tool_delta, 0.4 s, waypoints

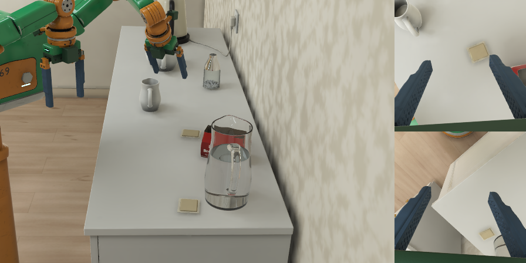R -297 546 1260, 0 100 0, 66 0 75, 80. L -54 578 1552, 20 86 47, 92 0 -38, 80. Camera 797, 2 44 90, 100 -4 0

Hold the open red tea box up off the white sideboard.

R500500500 L490541529466523545500
